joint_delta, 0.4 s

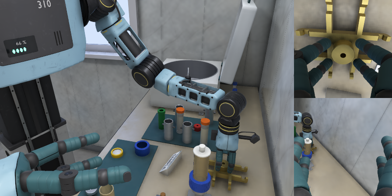R joints 60 71 -77 108 -5 29 149, 518 -132 400, 41 91 -10, 89 -36 29, 112, tips 19 -66 131, 19 66 131, -19 66 131, -19 -66 131. L joints 21 20 -7 67 21 -86 113, 492 346 46, 0 0 -100, 42 -91 0, 35, tips 19 26 131, 19 -25 131, -19 -25 131, -19 25 131. Torso joints 835. Base. Camera 707 -251 602, -60 66 -45, 75 66 -5

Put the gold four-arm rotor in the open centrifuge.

R500500500499500501500500 L504498499489498508498493t500493500i500506500m500506500r500494500
